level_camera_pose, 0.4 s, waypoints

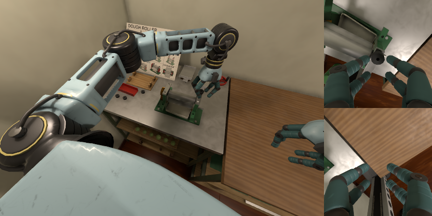R 384 342 81, 0 100 0, 52 0 -86, 32, tips 19 -24 131, 19 24 131, -19 24 131, -19 -25 131. L 189 376 337, 2 99 -12, 99 0 11, 30, tips 19 23 131, 19 -23 131, -19 -23 131, -19 23 131. Base. Head 29 56. Camera 556, 0 83 56, 100 0 0
R596585270500600500552500414032t500500500i500500500m500500500r500500500 L547594334502599488599500511030t500500500i500500500m500500500r500500500 B500500500 E500500

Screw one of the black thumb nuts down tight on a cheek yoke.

Rt500499500m500501500r500499499 L551594337512599496532500595030r500499500
